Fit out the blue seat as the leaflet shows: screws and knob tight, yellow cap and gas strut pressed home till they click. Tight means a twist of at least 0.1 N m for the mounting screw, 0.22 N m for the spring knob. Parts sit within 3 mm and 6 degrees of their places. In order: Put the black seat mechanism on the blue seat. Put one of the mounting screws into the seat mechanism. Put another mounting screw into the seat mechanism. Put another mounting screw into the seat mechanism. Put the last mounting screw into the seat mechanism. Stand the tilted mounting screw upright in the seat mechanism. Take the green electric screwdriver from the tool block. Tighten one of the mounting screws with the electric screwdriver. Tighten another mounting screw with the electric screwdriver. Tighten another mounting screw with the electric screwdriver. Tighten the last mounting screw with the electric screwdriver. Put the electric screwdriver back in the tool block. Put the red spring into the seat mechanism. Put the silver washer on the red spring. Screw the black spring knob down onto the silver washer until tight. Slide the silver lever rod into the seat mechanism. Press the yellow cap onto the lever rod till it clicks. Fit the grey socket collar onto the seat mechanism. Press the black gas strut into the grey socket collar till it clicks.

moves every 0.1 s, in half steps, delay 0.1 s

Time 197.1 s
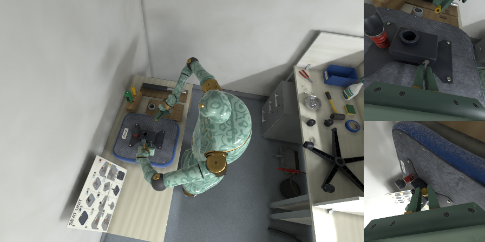C562 R463843433440562449566574513017e528771512 L452853390512570570598501482007e479771304

R511516448469520477500
R508516450477514480500
R503510470488508488500
hold
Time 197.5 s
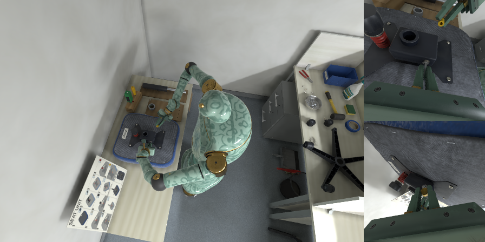C562 R464846422444561444578562489017e525777509 L452853390512571570598501482007e479771305

R502500499
hold
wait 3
L500496500
hold
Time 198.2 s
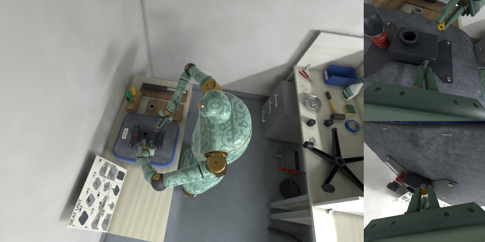C562 R465846421444561444578562489017e525778508 L452853390512571570598502482007e479771305

hold
hold
R486512498 L503498501
R470524497498500501500 L501498502500500500500
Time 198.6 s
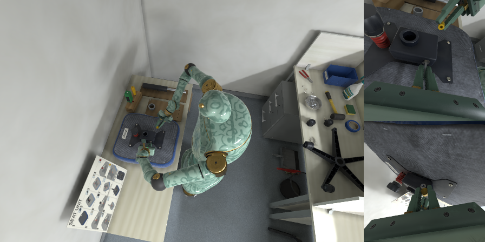C562 R465846421444561444578562489017e525778508 L451853390512571570598501482007e479770305

R467526491 L501498502
R473520489
R485510487
R495502489
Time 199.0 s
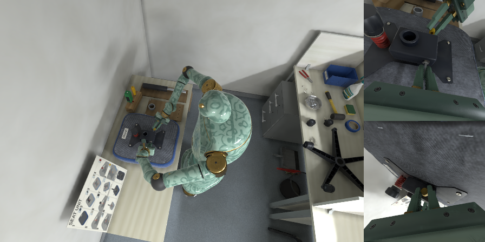C562 R458852420444560444578562488017e521781505 L451853390512571569598501482007e479770305

R498500492
R500500491
R501498493
hold
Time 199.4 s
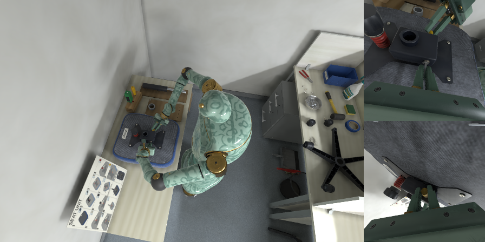C562 R457852418443560444578562488017e520783503 L452853390512571569598501482007e479770305

hold
R500500500
hold
R498500496498500501500 L503500505
R498502490 L502502510502500499500
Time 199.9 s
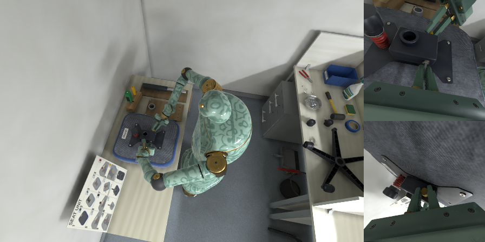C562 R457852417443560444578562488017e519783503 L452853390512571569598502482007e479770305

R497502488498498501500 L504502514504500498500
R495502485 L504502518
R494502478496498500500 L506504522506500499500
R493504475 L506504526
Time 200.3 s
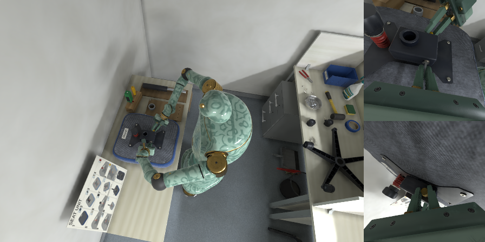C562 R457852416443560444577562488017e519784502 L452853390511571570598502482007e479771305

R493504475496496500500
hold
hold
R494502483497498499500 L505502520
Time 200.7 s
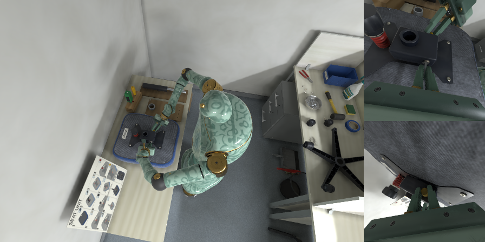C562 R457852416443560443577562488017e519784502 L452853390511571570598502482007e479771305

R498500490500500500500 L504502514504500498500e499500507
R499498498500500500500 L503500507502500499500e498494505
R502498504500500500500 L501498502500500500500e498496501
R503498505500502500500 L502498499e500498500
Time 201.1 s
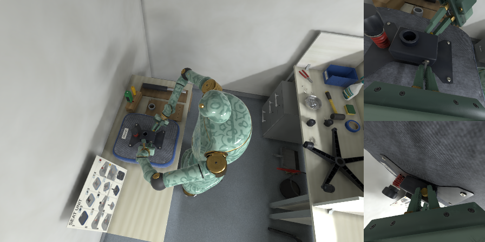C562 R457852416443560444578562488017e519783503 L451853390512571570598501482007e479770305

Le500498500
hold
hold
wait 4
R501500502500500500500 L502500499498500501523
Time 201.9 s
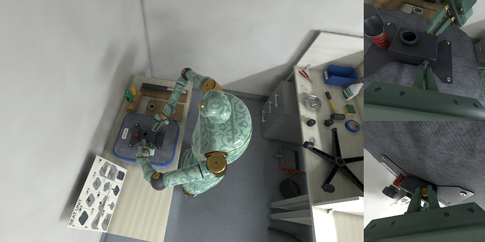C562 R457852416443560444577562488017e519783503 L452853390512571570598501482007e478769305

R499500498 L502496499
L499480494
R499498498500500500517 L499464487
L498456486
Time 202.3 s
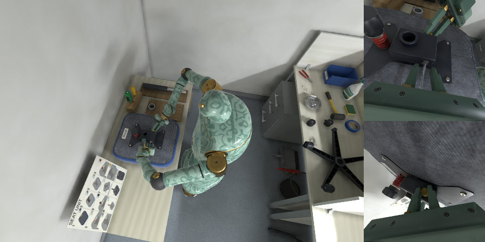C562 R457852416443560444578562488021e519783502 L451851389511571569598502482030e478766303

R504496503 L495454480504500498500
R513482527 L478458457522502494500
R518464553504498503540e527452538 L458460429540502492470
R512458567520492515540e526438541 L450462411550500490500
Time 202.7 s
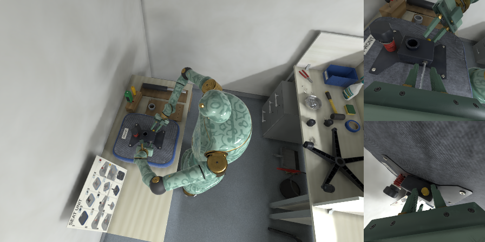C562 R458850419443560444578562488034e520781504 L449842384513566574598501482030e480764297

R502464574541484527517 L452464416549498492500
R497482579558476535500 L471478447531498496500
R495498580570472536500 L490492483513500499500
R496506586575470533500
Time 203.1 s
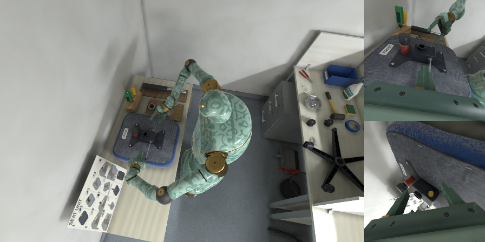C562 R459843434438564455565575516080e525769512 L440835368515540590598501483000e486775289

R496510595575468529500
R497512597578468525500
R496512595578468521500
R496514590575470514500
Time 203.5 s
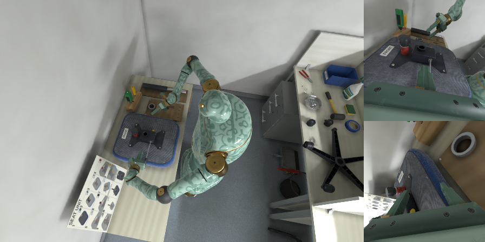C562 R458846457429568480533557575080e529763515 L440835368516539591598501482000e486776289

R498518585569474510500
R496528586567474506500
R492538581563476503500
R482552555540486501500
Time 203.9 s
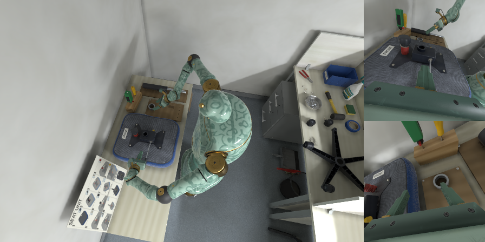C562 R456851476426567500511512599080e529763515 L440835368516539591598501482000e486776289

R473560523513496500500
R482540504
R496512500
hold
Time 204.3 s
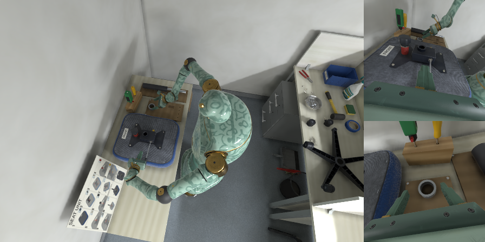C562 R452861481426567505507500600080e524767512 L440835368516539591598501482000e486776289

hold
R488522503
R478544506501500497500
R480542505
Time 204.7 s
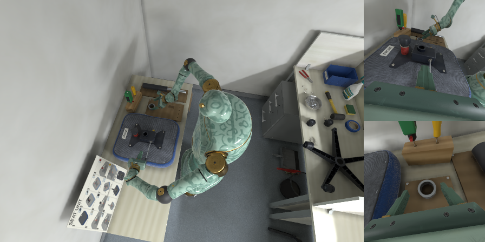C562 R450865482426567505507500600080e521770509 L440835368516539591598501482000e486776289

R486530502500500500500
R488526503
R488526503
R492514502
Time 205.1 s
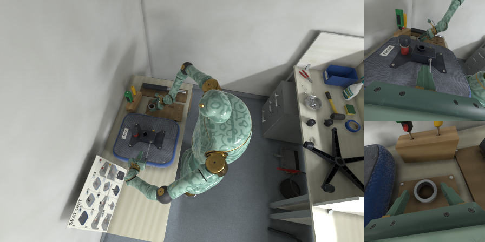C562 R447872483426567505507500600080e518775506 L440835368516539591598501482000e486776289

hold
hold
R502500499500500500460
R500500500500500500460
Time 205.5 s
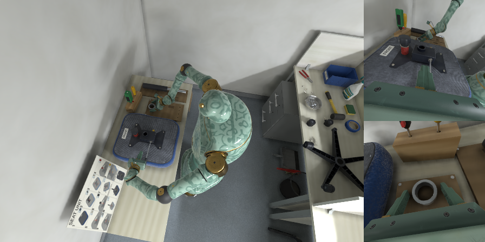C562 R446873483426567505507500600080e518776505 L440835368516539591598501482000e486776289

R500500500500500500460
R500498500500500500490
R502498499500500500490
R500498500500500500490
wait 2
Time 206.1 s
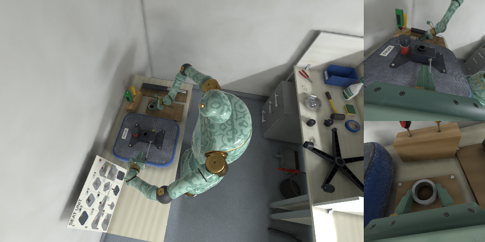C562 R446873483426567505507500600056e518776505 L440835368516539591598501482000e486776289

R502500499
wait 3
R500470500
R500440496
R500428471500494500500
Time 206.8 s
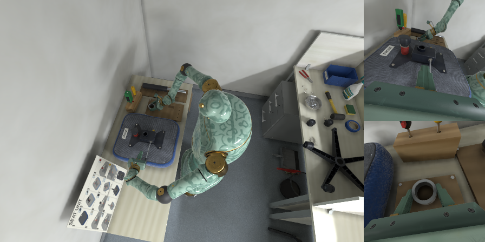C562 R446871483426567505507500600056e518774506 L440835368516539591598501482000e486776289

R498426444500490500500
R495430427500490500500e489466505
R493438419500490500500e479474497
R494444412500488500500e473482490
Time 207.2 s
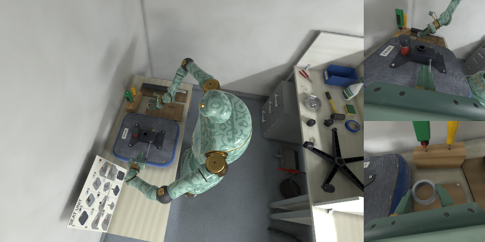C562 R446855473426568501501500600056e519765510 L440835368516539591598501482000e486776289

R495450410500486500500e468486484
R494456408500486500500
R493460406500488500500
R494464403498488501500
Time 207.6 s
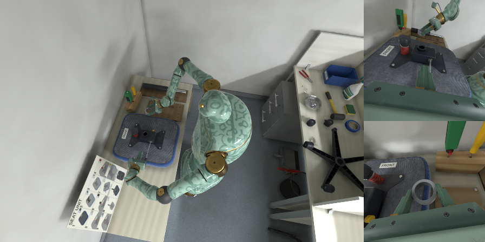C562 R444844453427568494492499600056e512762506 L440835368516539591598501482000e486776289

R494468403498486501500
R495474401500486500500
R495480401500488500500e443502445
R496486396500490500500e442506437
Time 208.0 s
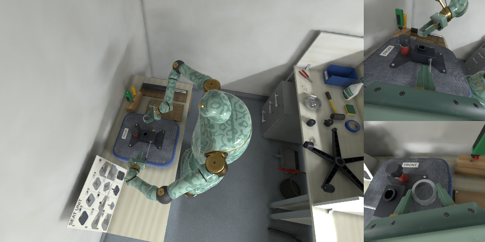C562 R443837432427568487482500598056e502762498 L440835368516539591598501482000e486776289

R495494399500490500500e449512433
R496506411500490500500e460518437
R497514428498490501500e471520447
R499512461
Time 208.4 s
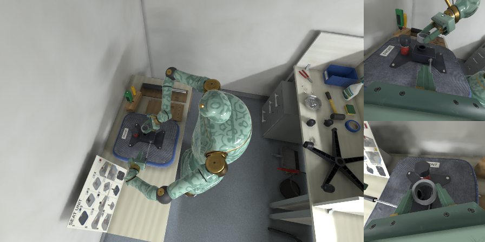C562 R442837409429568481474499596056e489766481 L440835368516539591598501482000e486776289

R501504488
R502500499
hold
hold
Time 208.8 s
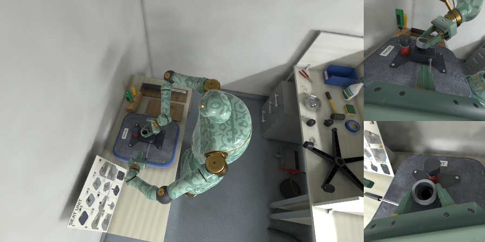C562 R442838405429567479472500596056e489767480 L440835368516539591598501482000e486776289

R500506500
R500512500501500502500
R500512500
R501510502
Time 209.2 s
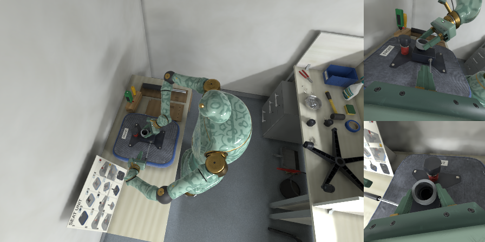C562 R442840405429567480472500596056e489768480 L440835368516539591598501482000e486776289

R501508502
R502508499
R502506499
hold
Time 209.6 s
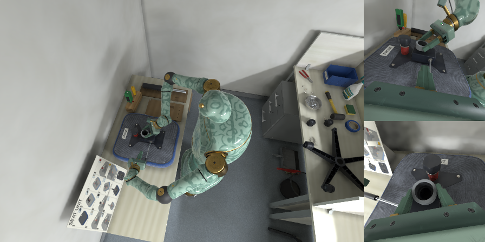C562 R442842405428567479472500596056e489769479 L440835368516539591598501482000e486776289

hold
hold
R500506500
R500512500
R502510499
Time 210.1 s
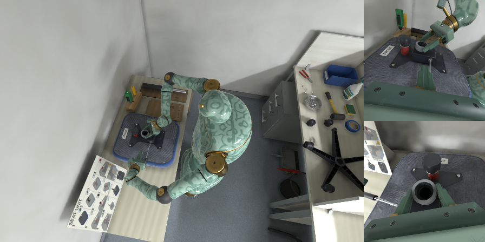C562 R442844405429567480472499596056e489770479 L440835368516539591598501482000e486776289

R502502499500500500513
hold
hold
hold
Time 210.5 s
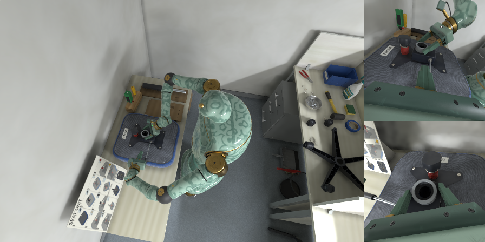C562 R442844405429567480472500596069e489771479 L440835368516539591598501482000e486776289

R503496501
R511480504
R520462506
R525454506
R524458513496504497512
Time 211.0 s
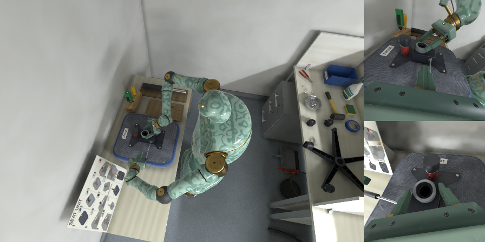C562 R445839406429567480472500596069e490767482 L440835368516539591598501482000e486776289

R520480548479526488500
R518504586459548477500
R518516604448558474500e571498581
R517516607448562474500
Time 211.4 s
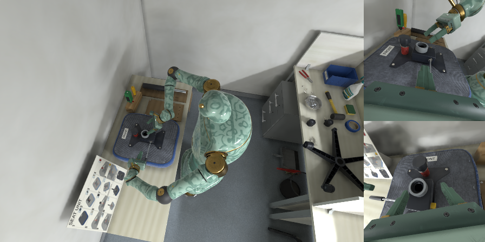C562 R449836419432571482497522598081e501766496 L440835368516539591598501482000e486776289

R516516605451564475500
R516516605453566476500
R516514605456568476500
R516514605456568476500
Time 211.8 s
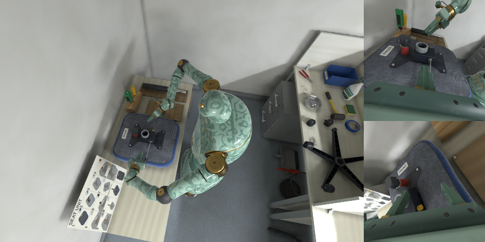C562 R452839439438577485542548577081e514765507 L440835368516539591598501482000e486776289

R517514602459568477500
R518514604461570478500
R515514603462570480500
R516514605463572482500
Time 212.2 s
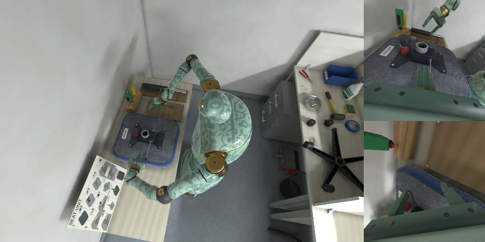C562 R455842462446584490580554525081e528761515 L440835368516539591598501482000e486776289

R518514604465574481500
R518514604467576482500
R516514605470576483500
R517514602471576485500
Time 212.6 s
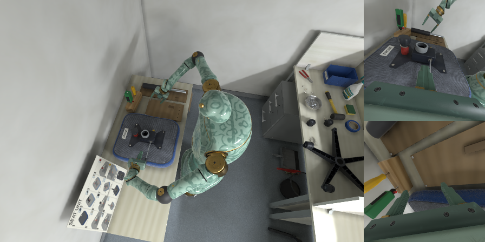C562 R459846486455589495584540463081e538758518 L440835368516539591598501482000e486776289

R518514604471578485500
R516514605474578486500
R515512603476578487500
R517514602479580488500e488498499
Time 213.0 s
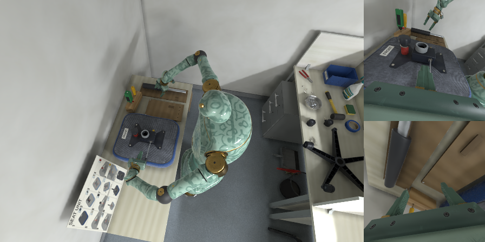C562 R462849509464593499550518415081e541756519 L440835368516539591598501482000e486776289

R515518599482580489500
R511522590484574490500
R501546559490546493500
R489562527497516499500
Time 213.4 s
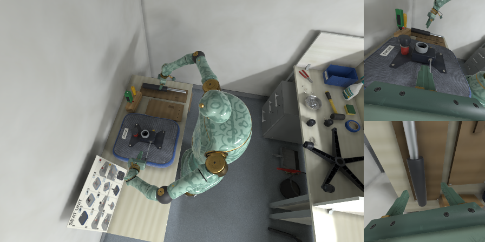C562 R465853531474596504493502400081e537758518 L440835368516539591598501482000e486776289

R490544507
R497516499
hold
hold
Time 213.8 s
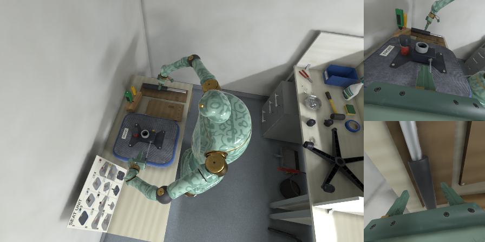C562 R463862534474597504485500401081e531763515 L440835368516539591598501482000e486776289

R489530501
R481560502499500498500
R479566503
R484554503
